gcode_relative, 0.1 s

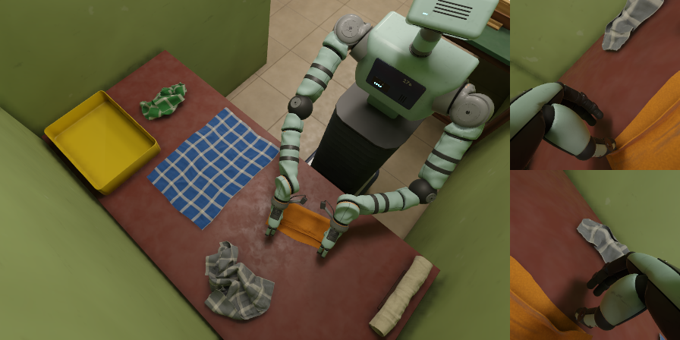R 681 -5 38, 16 6 -99, 94 30 17, 28, tips 12 19 104, 18 60 106, 3 59 106. L 608 177 37, 16 6 -98, -94 -30 -17, 28, tips 13 -19 105, 18 -60 105, 3 -60 105. Base. Camera 927 111 1178, -30 -27 -91, -68 73 1

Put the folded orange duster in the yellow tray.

T1 G91 G1 X2.8 Y0.4 Z7.6 A0.1 B-0.9 C0.0 S27.5
T2 G91 G1 X2.6 Y1.1 Z7.1 A0.2 B-1.0 C0.0 S28.1
